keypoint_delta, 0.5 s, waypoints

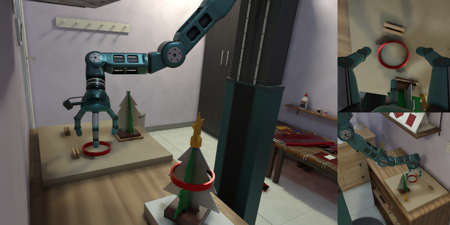R -221 323 744, 0 100 0, -25 0 97, 115, tips 0 -66 153, 57 33 153, -57 33 153. Base. Camera 402, 2 29 96, 100 -7 0

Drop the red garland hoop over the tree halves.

R500537499501499495499500504t500500500i500500500m500500500 B500500500
